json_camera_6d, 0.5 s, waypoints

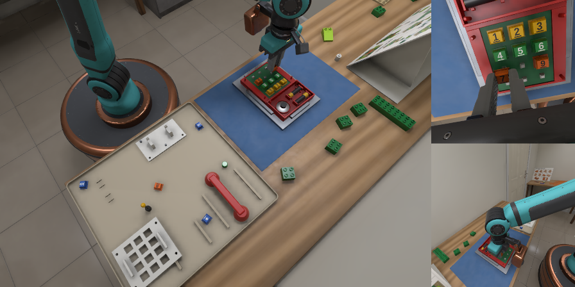R 178 -242 749, 3 42 90, -78 58 -25, 17. Camera 646, -3 -42 -91
{"arm": {"position": [0.178, -0.242, 0.749], "rotation": [0.630, 0.695, -0.346, -0.776, 0.581, -0.247], "gripper": 0.017}}

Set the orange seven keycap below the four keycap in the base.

{"arm": {"position": [0.177, -0.239, 0.750], "rotation": [0.630, 0.695, -0.347, -0.776, 0.581, -0.247], "gripper": 0.000}}
